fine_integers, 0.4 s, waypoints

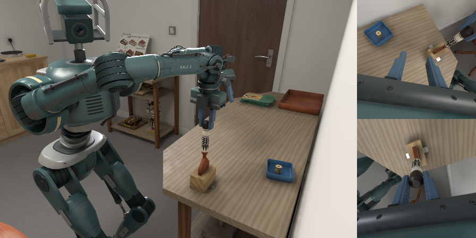R 496 70 251, -1 1 -100, 98 -21 -1, 26. L 512 244 288, 44 -47 -77, -73 -68 0, 40. Base. Camera 738 -661 608, -39 83 -40, 90 43 1
49613,7031,25145,-24416,-19646,20,2649,51212,24386,28779,24977,-10855,9039,3973,0,0,0

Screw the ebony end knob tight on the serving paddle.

49540,7036,25149,-23270,-20992,32,4148,51210,24387,28800,24977,-10855,9044,3973,-6,3,0
